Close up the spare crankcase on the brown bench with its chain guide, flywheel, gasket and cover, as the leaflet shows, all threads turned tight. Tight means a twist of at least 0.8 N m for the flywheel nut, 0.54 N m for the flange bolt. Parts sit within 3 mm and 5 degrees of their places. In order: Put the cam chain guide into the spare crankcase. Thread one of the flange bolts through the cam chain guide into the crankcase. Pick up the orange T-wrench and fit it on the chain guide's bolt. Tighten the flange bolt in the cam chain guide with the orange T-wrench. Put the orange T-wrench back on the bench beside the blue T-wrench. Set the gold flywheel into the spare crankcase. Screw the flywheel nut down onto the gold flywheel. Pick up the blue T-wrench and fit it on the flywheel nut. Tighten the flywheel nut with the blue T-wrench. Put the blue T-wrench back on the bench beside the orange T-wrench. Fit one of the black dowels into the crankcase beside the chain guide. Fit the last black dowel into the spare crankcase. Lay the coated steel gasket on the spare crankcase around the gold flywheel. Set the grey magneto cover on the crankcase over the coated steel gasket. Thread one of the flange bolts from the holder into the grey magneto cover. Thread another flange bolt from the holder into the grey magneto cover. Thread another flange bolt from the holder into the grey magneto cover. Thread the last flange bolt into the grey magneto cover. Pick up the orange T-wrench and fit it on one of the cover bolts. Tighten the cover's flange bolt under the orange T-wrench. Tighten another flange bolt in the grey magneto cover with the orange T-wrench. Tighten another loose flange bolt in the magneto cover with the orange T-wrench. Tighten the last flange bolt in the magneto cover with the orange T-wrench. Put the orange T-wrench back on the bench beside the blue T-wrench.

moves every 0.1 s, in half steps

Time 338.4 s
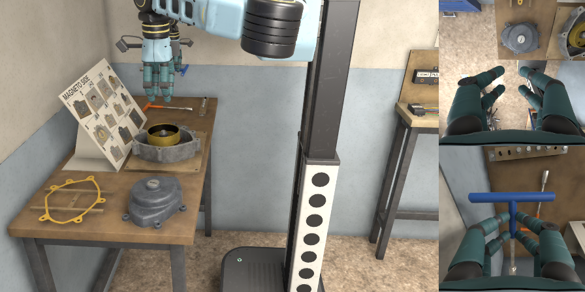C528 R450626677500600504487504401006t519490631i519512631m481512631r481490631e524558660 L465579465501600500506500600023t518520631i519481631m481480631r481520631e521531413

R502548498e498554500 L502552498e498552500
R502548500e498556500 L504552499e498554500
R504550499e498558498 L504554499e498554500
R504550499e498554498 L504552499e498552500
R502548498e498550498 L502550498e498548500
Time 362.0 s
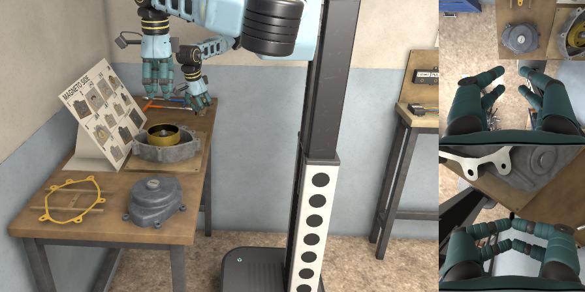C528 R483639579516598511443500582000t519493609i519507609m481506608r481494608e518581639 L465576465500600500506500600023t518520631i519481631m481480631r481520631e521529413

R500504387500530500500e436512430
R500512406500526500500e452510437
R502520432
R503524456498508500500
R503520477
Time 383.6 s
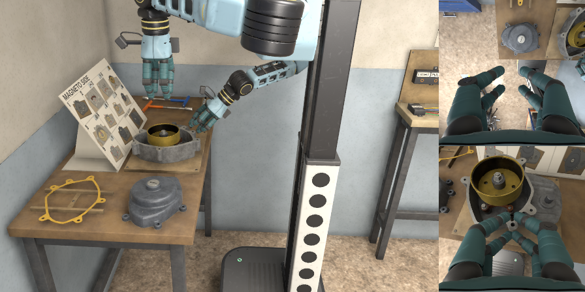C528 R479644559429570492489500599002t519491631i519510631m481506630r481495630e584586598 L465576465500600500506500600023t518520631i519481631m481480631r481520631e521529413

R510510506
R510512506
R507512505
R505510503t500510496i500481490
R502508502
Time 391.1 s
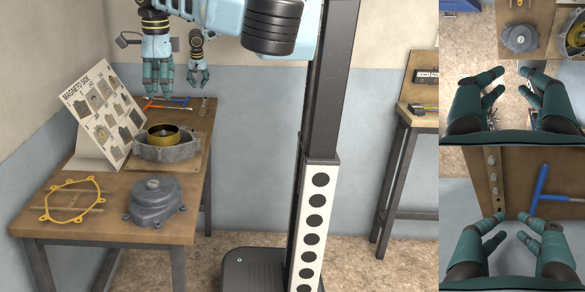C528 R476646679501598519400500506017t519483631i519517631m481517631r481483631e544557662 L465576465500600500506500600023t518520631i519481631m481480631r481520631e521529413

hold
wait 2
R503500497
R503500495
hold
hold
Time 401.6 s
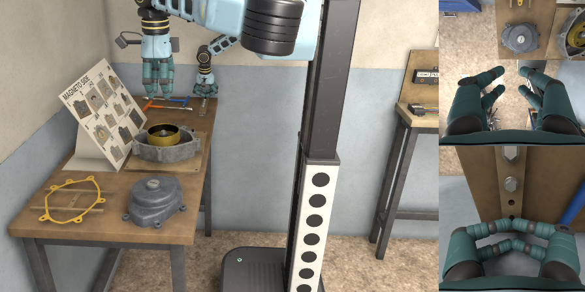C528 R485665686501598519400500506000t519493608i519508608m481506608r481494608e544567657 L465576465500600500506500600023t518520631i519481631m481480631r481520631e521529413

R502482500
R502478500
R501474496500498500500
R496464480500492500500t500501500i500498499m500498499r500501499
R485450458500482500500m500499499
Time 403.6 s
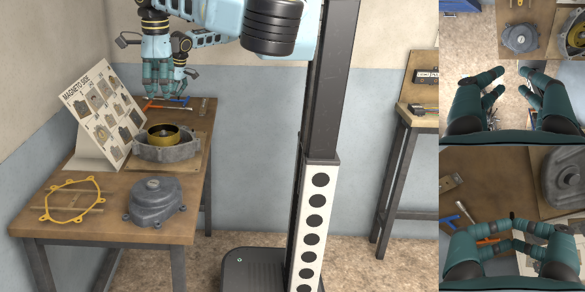C528 R454635608482598507464501407000t519493609i519508609m481506608r481493608e528575649 L465576465500600500506500600023t518520631i519481631m481480631r481520631e521529413

R452480371500440500500
R452482371498440500500
R451484369498440500500
R451486369498440500500
R451488369498440502500
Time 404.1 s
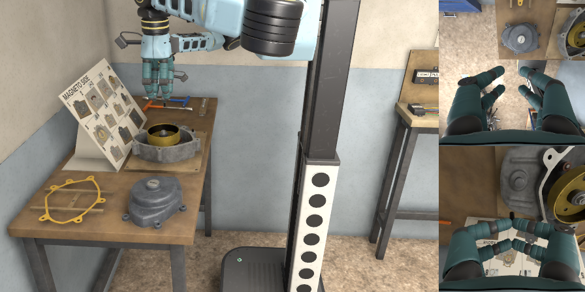C528 R443632580482598499508500400000t519493609i519508609m481506609r481493608e511581635 L465576465500600500506500600023t518520631i519481631m481480631r481520631e521529413

R452492371498440502500
R454496371498440502500m500497498
R454502371498440500500t500503498i500496497r500503498
R454508371498440500500
R453518375498442500500
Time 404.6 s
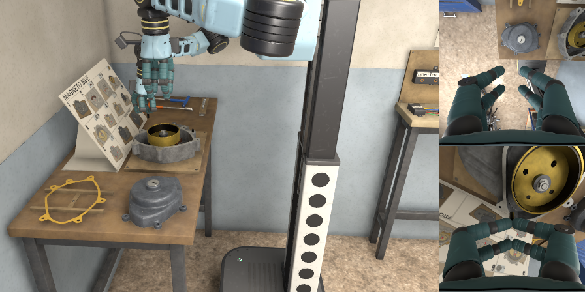C528 R433632552484598491550500413000t519493609i519508609m481506609r481493608e496579615 L465576465500600500506500600023t518520631i519481631m481480631r481520631e521529413

R456526383498444502500
R462536400498454502500
R470542420498466502500
R483546448498480502500
R492542471
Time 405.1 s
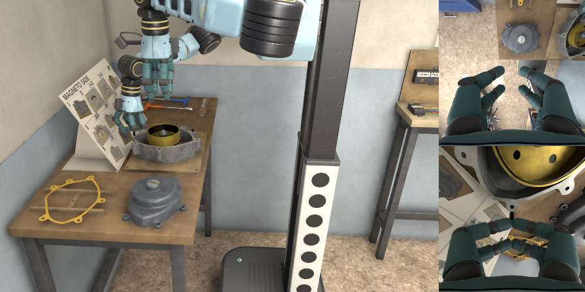C528 R425640533487598487572500431000t519493609i519508609m481506609r481493608e488574593 L465577464500600500506500600023t518520631i519481631m481480631r481520631e521529413

R498532490
R500518498
hold
R502502502t500502499i500497499m500498499r500502499
hold
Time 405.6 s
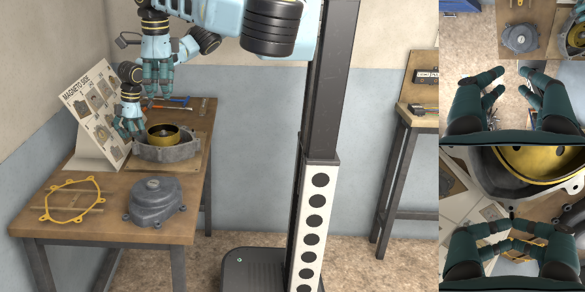C528 R425643532487598486573500431000t519493609i519508609m481506609r481493608e489573589 L465576465500600500506500600023t518520631i519481631m481480631r481520631e521529413

hold
Ri500497498
hold
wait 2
R503498503
R503498505
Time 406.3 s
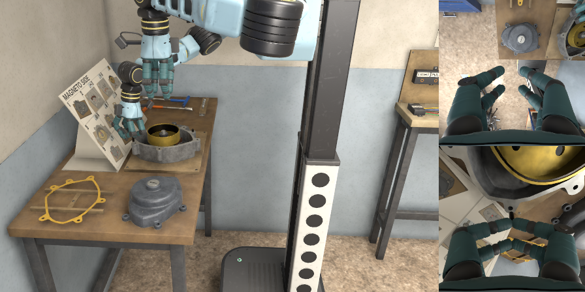C528 R425643532487598486572500431000t519493609i519508610m481506609r481493609e489573589 L465577465500600500506500600023t518520631i519481631m481480631r481520631e521529413

hold
R503498505
hold
hold
hold
R505500505497500497500
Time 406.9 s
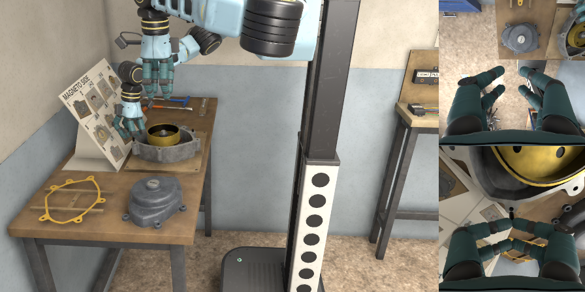C528 R425643532487598486572500431000t519493609i519508610m481506609r481493609e489574590 L465577465500600500506500600023t518520631i519481631m481480631r481520631e521529413

R506500509495500495500
R506502511492500493500
R506502511492500493500
R506502507
R503502503
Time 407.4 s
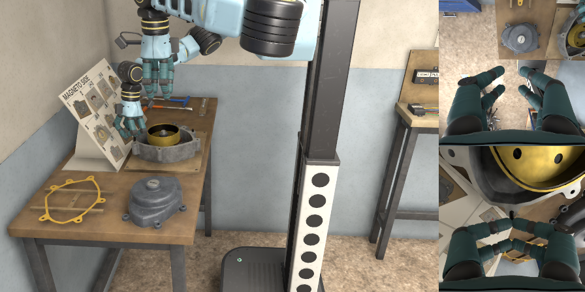C528 R426644534491598482572495431000t519493609i519508610m481506609r481493609e489574592 L465576465500600500506500600023t518520631i519481631m481480631r481520631e521529413

R502504500
R500504500
R502504500
hold
R502500502
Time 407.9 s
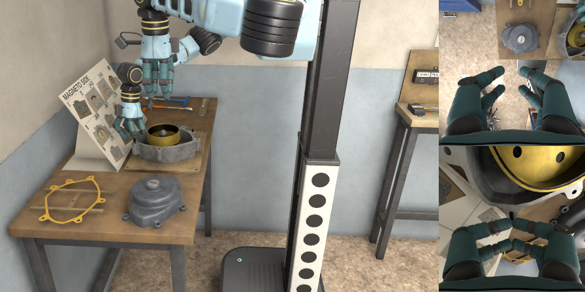C528 R426645533491598482572494431000t519493609i519508610m481506609r481493609e489574590 L465577465500600500506500600023t518520631i519481631m481480631r481520631e521529413

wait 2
R502500502
R502500500
R502500500
R502502500
R500502500
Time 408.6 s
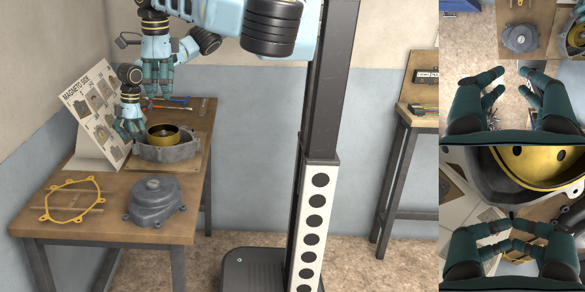C528 R425646533491598482572494431000t519493609i519508610m481506609r481493609e489574590 L465577465500600500506500600023t518520631i519481631m481480631r481520631e521529413

hold
hold
R502500502
hold
hold
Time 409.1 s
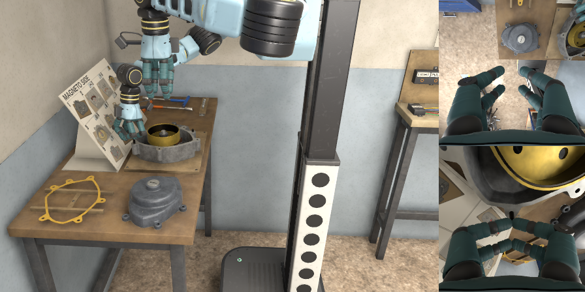C528 R425646533491598482572494431000t519493609i519508610m481506609r481493609e489573589 L465577465500600500506500600023t518520631i519481631m481480631r481520631e521529413

hold
hold
R504500501
hold
R504502501
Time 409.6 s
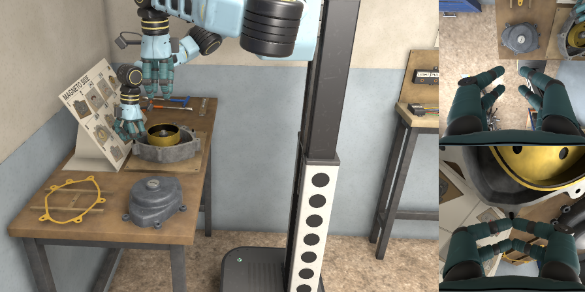C528 R425646533491598482572494431000t519493609i519508610m481506609r481493609e489574589 L465577465500600500506500600023t518520631i519481631m481480631r481520631e521529413

hold
hold
hold
R503500503
R503502503
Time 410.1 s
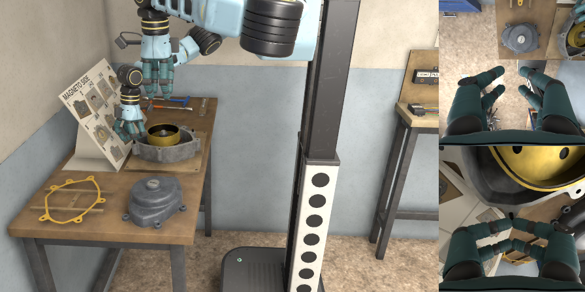C528 R425647533491598482572494431000t519493609i519508610m481506609r481493609e489574589 L465577465500600500506500600023t518520631i519481631m481480631r481520631e521529413

R503504503
R502504502
R502504502
R503504503
R503504503
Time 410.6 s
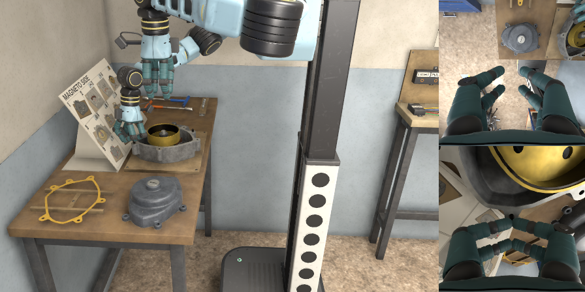C528 R425648533491598482572494431000t519493609i519508610m481506609r481493609e489574588 L465577465500600500506500600023t518520631i519481631m481480631r481520631e521529413

R503504503
hold
hold
R502502502
hold
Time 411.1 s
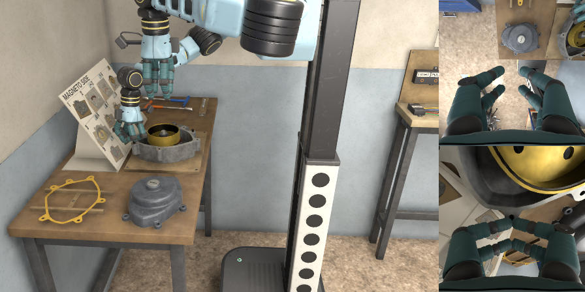C528 R425648533491598482572494431000t519493609i519508609m481506609r481493609e489573587 L465576465500600500506500600023t518520631i519481631m481480631r481520631e521529413

Rt500502498m500497498
Ri500496498r500503498
Rt500503498i500496497
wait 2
R503500503
R503498503t500501499i500498499m500498499r500502499
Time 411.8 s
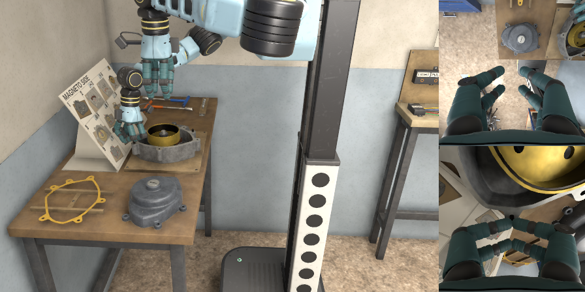C528 R425648533491598482572494431000t519493609i519508609m481506609r481493608e489573587 L465577465500600500506500600023t518520631i519481631m481480631r481520631e521529413

Rt500499500i500499500m500499500r500499500
Rt500498500i500502500m500502500r500498500
Rt500494500i500506500m500506500r500495500
Rt500492500i500509500m500510500r500492500
Rt500493500
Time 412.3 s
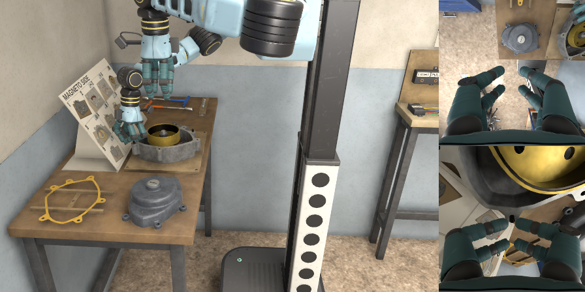C528 R425648533491598482572494431011t519487609i519514609m481513609r481487609e489574588 L465577465500600500506500600023t518520631i519481631m481480631r481520631e521529413

Ri500504500
hold
R504496501
R504490501
R502478502
R502462502
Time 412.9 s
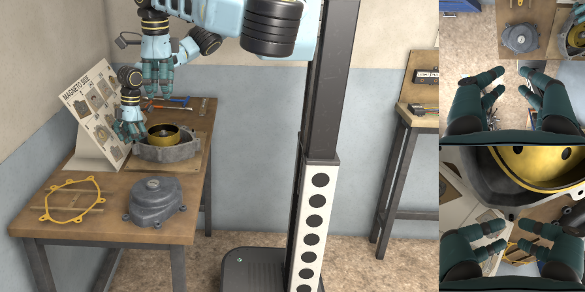C528 R425647533491598482572494431016t519484609i519516609m481516609r481484609e489574589 L465577465500600500506500600023t518520631i519481631m481480631r481520631e521529413

R502458502
R503466503
R503482503
R502492502
hold
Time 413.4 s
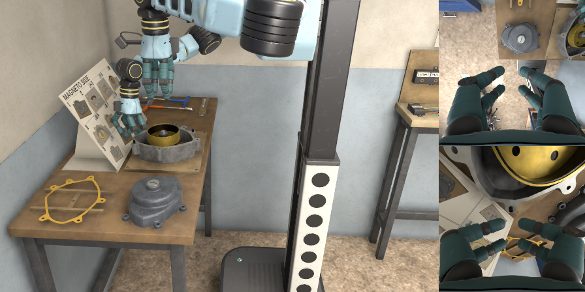C528 R425641533491598482572494431016t519484609i519516609m481516609r481484609e488573591 L465576465500600500506500600023t518520631i519481631m481480631r481520631e521529413

hold
hold
R511472512500512500500 L503494503t500507501i500493501m500493500r500507501
R521446522502528500500 L503492503t500519501i500481501m500481500r500519501
R533430540502554498500 L503488503t500529500i500470500m500470500r500530500
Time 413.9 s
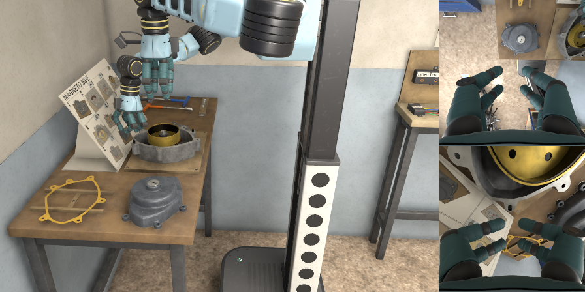C528 R426639533490598483570494429016t519484609i519516609m481516609r481484609e489574595 L465576465500600500506500600030t518524631i519478631m481477631r481523631e521528413

R544430550503576497500 L505488503t500535500i500463500m500464500r500537500
R548432559503590495500 L504486501t500529499i500471500m500471500r500530499
R550436563503596495500 L502486502i500480499m500480499r500520499
R549440567503596493500 L502486502
R550444569503598493500 L502486502
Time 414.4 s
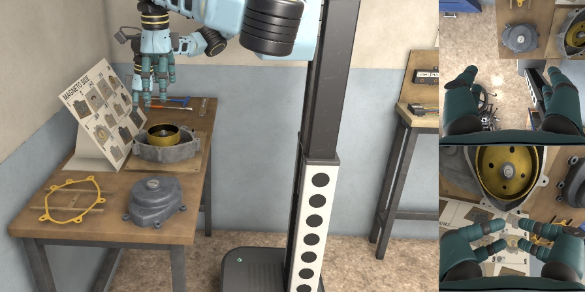C528 R435624546484598493513495401016t519484609i519516609m481516609r481484609e494580607 L465573465500600500506500600112t518566631i519436632m481435632r481565631e521528413

R548446571503598493500 L502486502
R549446573503598493500 L502484502i500499500
R547448576501598494500e524514526 L503484503
R547450576501598494500e511498541 L503484503
R545450576501598494500e498478558
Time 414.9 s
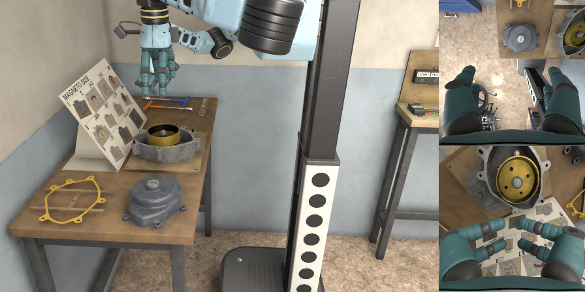C528 R445612561487599503446495416016t519484609i519516609m481516609r481484609e500583614 L465571465500600500506500600112t518566631i519434631m481434631r481566631e520527414

R543452577499598494500e489460574
R544452579499598494500e488446586 L502502502
R544452579497598495500e493440590 L502506502
R544452580497598495500e501438588 L502510502
R542452581497598495500e512442583 L502510502
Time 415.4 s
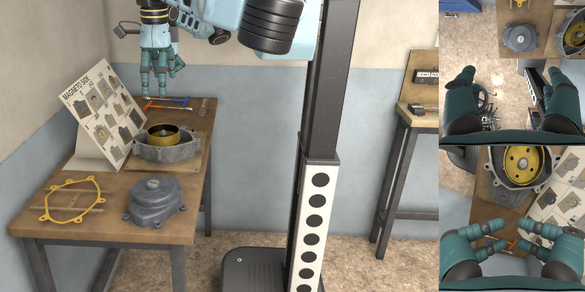C528 R454602577494600508404496472016t519484609i519516609m481516609r481484609e499573631 L465571465501600500506500600112t518566631i519434631m481434631r481566631e521528414

R542452581497598495500e521444579 L502510502
R540452581495598497500e528434584 L502508502
R540454581495598497500e536418588 L502508502
R541454583496598499500e544404591 L505508503
R541454583496598499500e557402586 L505508503
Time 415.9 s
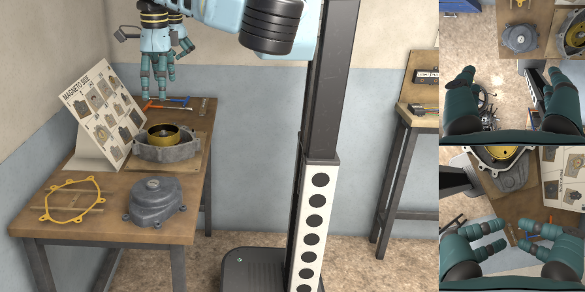C528 R462592593500600506409497541016t519484609i519516609m481516609r481484609e506558650 L465573465501600500506500600112t518566631i519434631m481434631r481566631e521528413

R541454583496598499500e569418573 L504508501
R541454583494598501500 L502508500
R538456582496598501500 L502506500
R538456582496598501500 L502506502
R536456580497596503500 L502506502
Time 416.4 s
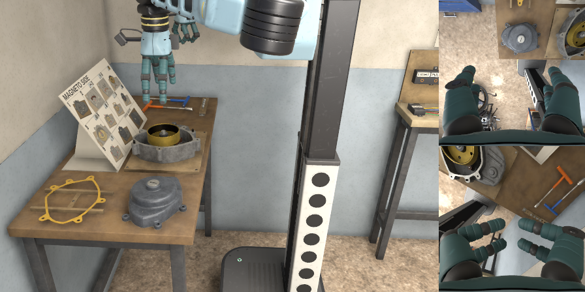C528 R470583611502600501459499591016t519484609i519516609m481516609r481484609e522543663 L465575465501600500506500600112t518566631i519434631m481434631r481566631e521528413

R535458578498588502500
R534462572498574502500 L502504500
R523472550500548502500 L504504499
R514486526500524500500 L504504499
L502504500
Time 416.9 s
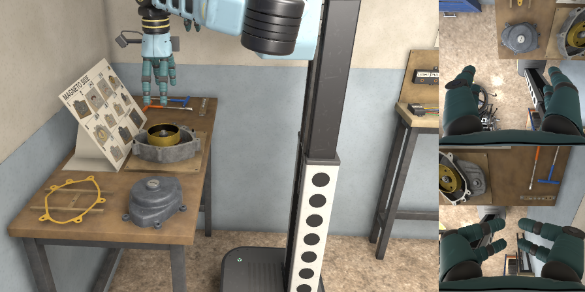C528 R476576624500600500506500600016t519484609i519516609m481516609r481484609e538532667 L465576465500600500506500600112t518566631i519434631m481434631r481566631e521528413

hold
hold
hold
hold
hold
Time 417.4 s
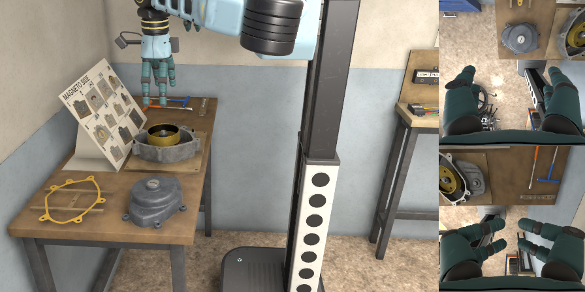C528 R476576624500600500506500600016t519484609i519516609m481516609r481484609e538532667 L465576465501600500506500600112t518566631i519434631m481434631r481566631e521528413

hold
hold
R502500498
R502500498
hold
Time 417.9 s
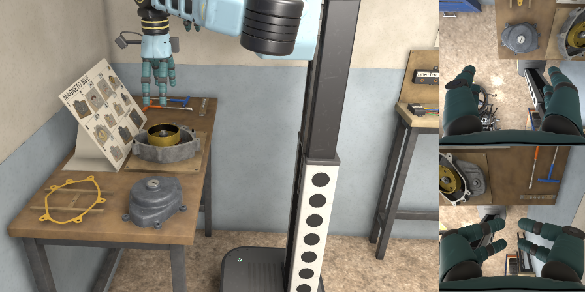C528 R476576624500600500506500600016t519484609i519516609m481516609r481484609e538532667 L465576465500600500506500600112t518566631i519434631m481434631r481566631e521528413

hold
hold
B503500500
B512500500
B524501501
B536501501
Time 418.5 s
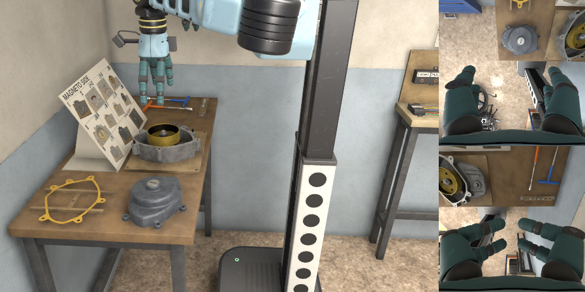C528 R473576624500600500506500600016t519484609i519516609m481516609r481484609e533532667 L462576465500600500506500600112t518566631i519434631m481434631r481566631e516528414

B544501501
B549501501
B549502501
B545501501
B537501501
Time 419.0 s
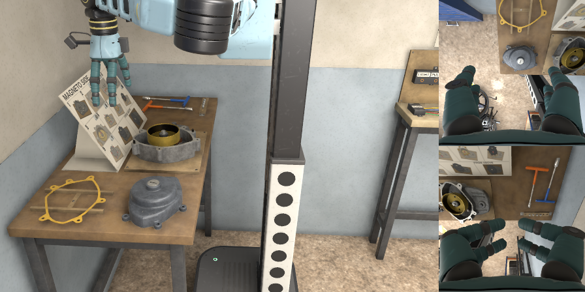C528 R445577624501600500506500600016t519484609i519516609m481516609r481484609e508532668 L435577466501600500506500600112t518566631i519434631m481434631r481566631e492528414

B526501501
B513501500
hold
hold
hold
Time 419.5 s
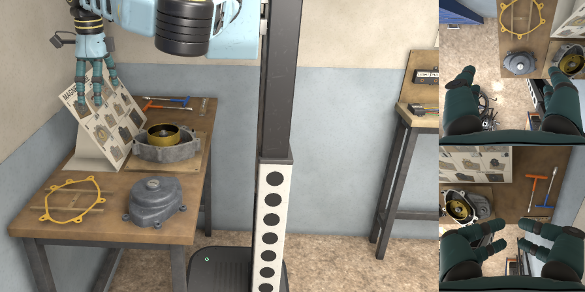C528 R439576624500600500506500600016t519484609i519516609m481516609r481484609e501531668 L429576466500600500506500600112t518566631i519434631m481434631r481566631e486529414

hold
hold
hold
hold
hold
